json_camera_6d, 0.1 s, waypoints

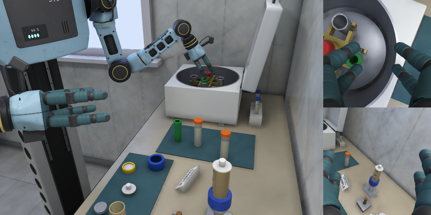R -126 -9 475, 91 -13 39, 41 11 -91, 112, tips 19 -66 131, 19 66 131, -19 66 131, -19 -66 131. L 200 -159 1122, 54 74 40, 4 46 -89, 46, tips 19 31 131, 19 -31 131, -19 -31 131, -19 31 132. Base. Camera 602, -5 -89 -45
{"right": {"position": [-0.126, -0.009, 0.475], "rotation": [-0.077, -0.985, -0.156, 0.410, 0.112, -0.905], "gripper": 0.112, "thumb": [0.019, -0.066, 0.131], "index": [0.019, 0.066, 0.131], "middle": [-0.019, 0.066, 0.131], "ring": [-0.019, -0.066, 0.131]}, "left": {"position": [0.200, -0.159, 1.122], "rotation": [0.841, -0.494, -0.219, 0.037, 0.457, -0.889], "gripper": 0.046, "thumb": [0.019, 0.031, 0.131], "index": [0.019, -0.031, 0.131], "middle": [-0.019, -0.031, 0.131], "ring": [-0.019, 0.031, 0.132]}, "base": [0.000, 0.000, 0.000]}

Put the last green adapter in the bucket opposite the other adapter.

{"right": {"position": [-0.126, -0.009, 0.475], "rotation": [-0.078, -0.985, -0.156, 0.409, 0.111, -0.906], "gripper": 0.112, "thumb": [0.019, -0.066, 0.131], "index": [0.019, 0.066, 0.131], "middle": [-0.019, 0.066, 0.131], "ring": [-0.019, -0.066, 0.131]}, "left": {"position": [0.159, -0.115, 1.056], "rotation": [0.844, -0.486, -0.228, 0.023, 0.457, -0.889], "gripper": 0.046, "thumb": [0.019, 0.031, 0.131], "index": [0.019, -0.031, 0.131], "middle": [-0.019, -0.031, 0.131], "ring": [-0.019, 0.031, 0.131]}, "base": [-0.001, 0.000, 0.000]}
